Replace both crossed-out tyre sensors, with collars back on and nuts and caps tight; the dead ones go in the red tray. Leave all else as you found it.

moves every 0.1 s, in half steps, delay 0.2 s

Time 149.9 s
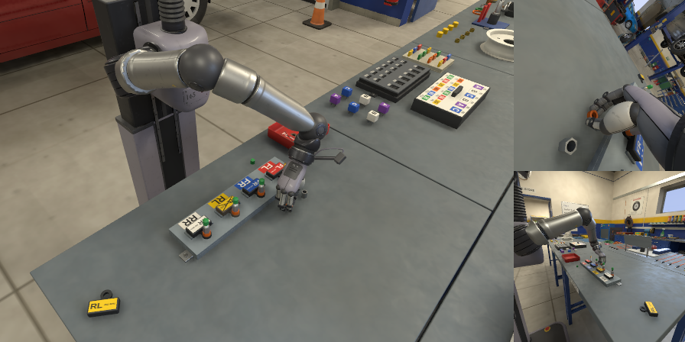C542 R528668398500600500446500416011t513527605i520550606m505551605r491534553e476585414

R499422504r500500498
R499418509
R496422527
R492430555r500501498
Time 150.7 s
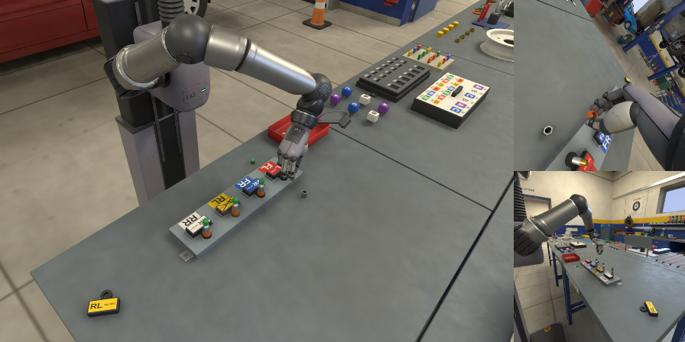C542 R526646408500600500446500416010t513527605i520550606m506551606r491535549e470572419

R492524543
R496516519
hold
hold
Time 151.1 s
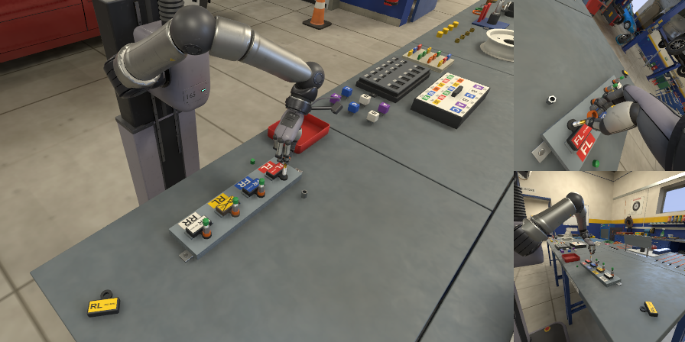C542 R525649420500600500446500416010t513527605i520550606m506551606r491535549e472572422

hold
R501508503
R499516504
R501524503
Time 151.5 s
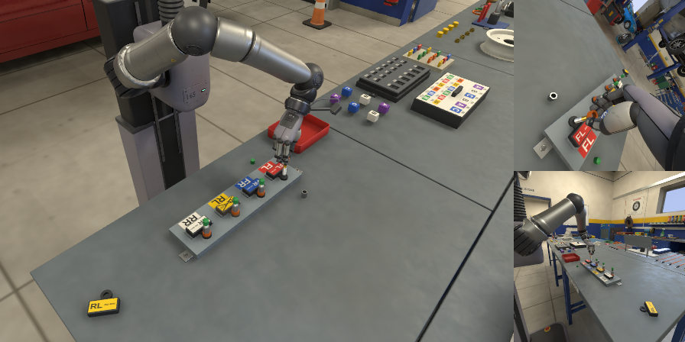C542 R525650421500600500446500416010t513527605i520550606m506551606r491535549e473572422

R499526502
R500530500
R499534502
R500538500
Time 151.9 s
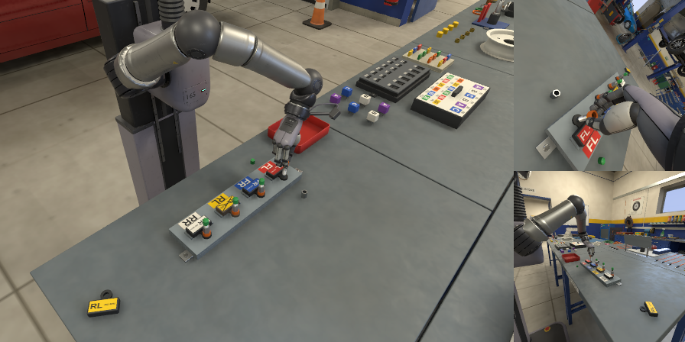C542 R525655421500600500446500416010t513527605i520550606m506551606r491535549e474574422

R500538500
R500534500
R501528503
R499516502
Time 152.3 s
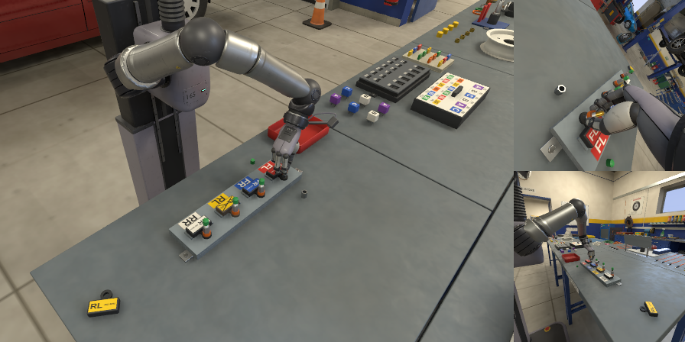C542 R525661421500600500446500416010t513527605i520550606m506551606r491535549e476578422

R499508502
hold
hold
Rt500504499i500498499m500498499
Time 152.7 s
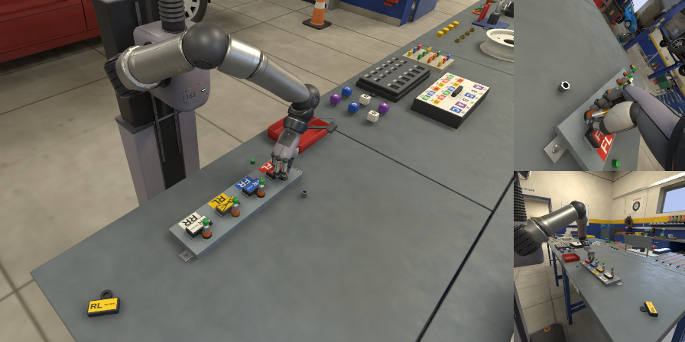C542 R525663421500600500446500416010t513527605i520550606m506551606r491535549e477579422

R499500502500498500500t499500500i500500501m500500501
Rt500498500i500502500m500502500
R499500502500500500500t500497500i500503500m500503500
R500500500t500497500i500504500m500505500
R500496500500500500500t500493500i500509500m500508500r500500502
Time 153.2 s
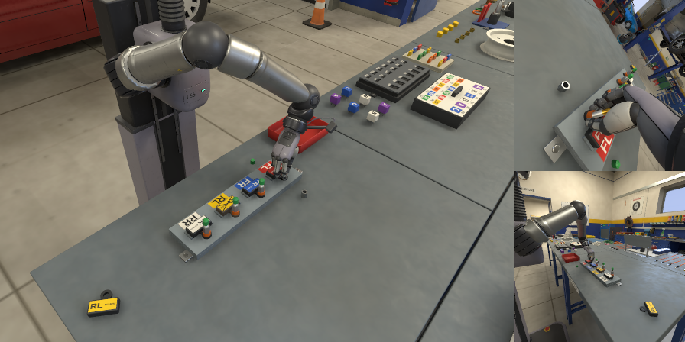C542 R525663421500600500447500415013t513525605i520551606m506552606r491535549e477579422

R500476500t500493500i500509500m500508500r500499504
R499454502500500500500i500507499r500499505
R499432502500502500500r500499504
R503424499r500500503
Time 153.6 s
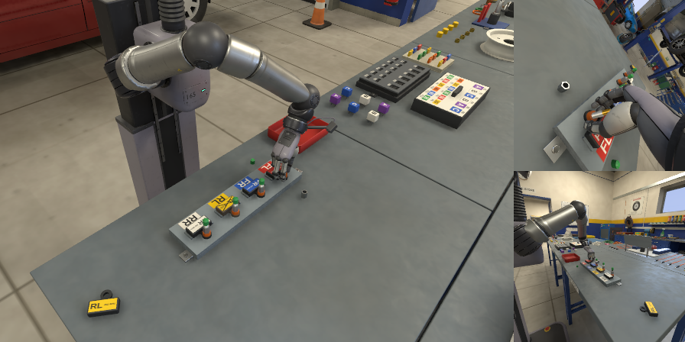C542 R525660421500600500446500416030t513518605i520561606m506561606r491534552e476577422

R522430481
R546448461
R562484445
R566522443
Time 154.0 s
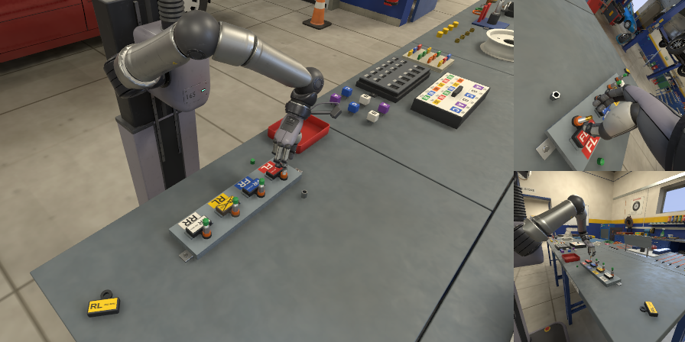C542 R527649419500600500446500416032t512517605i520562605m506562606r491534555e474574422

R549554456
R530570474e533550505
R511570491
R501560498
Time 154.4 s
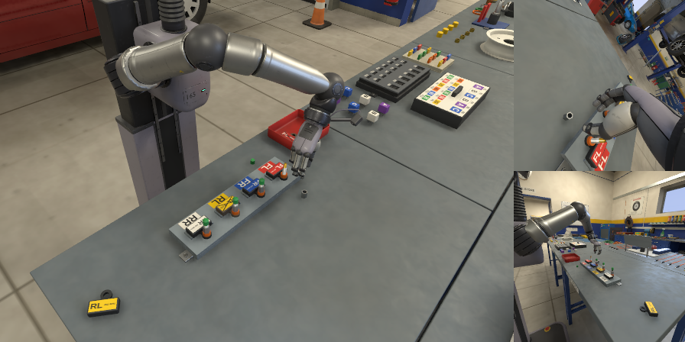C542 R537655409499600501446500416032t513517605i520562605m506562606r491534555e480584422

R499538502
R499518502
hold
hold
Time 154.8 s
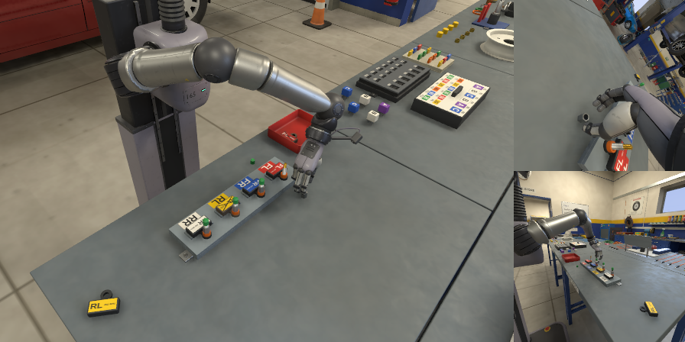C542 R538663409500600500446500416032t513517605i520562605m506562606r491534555e482587422

hold
R500496500
hold
hold
R500498500
